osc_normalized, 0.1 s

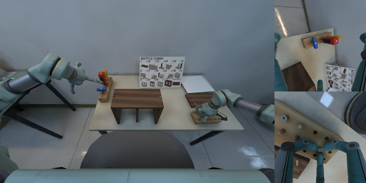R 418 -481 45, 0 0 -100, -5 100 0, 20, tips 0 -18 132, 15 9 132, -16 9 132. L 528 318 310, 60 10 -79, 72 35 59, 142, tips 0 101 134, 88 -51 134, -87 -51 134. Base. Head 0 49. Camera 103 -1 690, 66 0 -75, 0 -100 0

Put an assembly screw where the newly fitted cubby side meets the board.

[0.000, 0.000, 0.000, 0.000, 0.000, 0.000, 0.72, 0.000, 0.000, 0.000, 0.000, 0.000, 0.000, 0.000, 0.000, 0.000, 0.000, 0.000, 0.000, 0.000, 0.000, 0.000, -1.00, 0.000, 0.000, 0.000, 0.000, 0.000, 0.000, 0.000, 0.000, 0.000, 0.000, 0.000, 0.000, 0.000, 0.000]
